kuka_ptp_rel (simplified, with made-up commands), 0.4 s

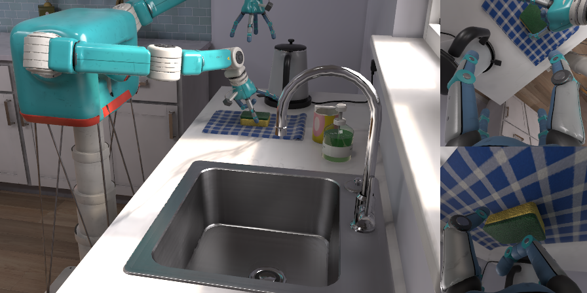R joints 90 1 -79 53 76 -60 -35, 537 149 957, 32 29 -90, -34 93 18, 97, tips 0 -55 123, -17 0 79, 0 55 124, -93 0 111. L joints 106 65 -84 81 -68 98 -51, 505 301 1187, 0 0 -100, 0 -100 0, 126, tips 0 73 123, 73 0 123, 0 -73 123, -73 0 123. Torso joints 485. Camera 780 -1455 1506, -20 90 -39, 98 22 0

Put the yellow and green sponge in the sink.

R: PTP_REL {A1 -1.12, A2 -1.45, A3 -0.59, A4 -2.47, A5 -0.29, A6 1.30, A7 -1.11}
R: GRIP(96.7)
